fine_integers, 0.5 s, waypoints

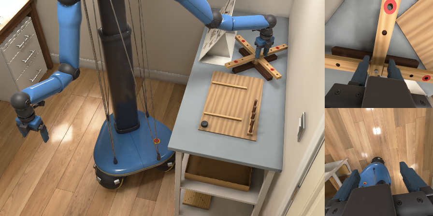R 377 -513 978, 0 0 -100, -62 -79 0, 94. L 182 763 903, 0 0 -100, 7 -100 0, 44. Base. Camera 1509 -334 2229, -64 23 -73, 36 93 -1
37701,-51316,97793,29691,-10219,14,9400,18163,76280,90307,31352,1100,6,4436,0,0,0

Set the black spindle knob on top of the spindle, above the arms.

37724,-51286,97823,29688,-10217,24,9400,19570,73919,91960,31313,1891,5,4836,2,2,1
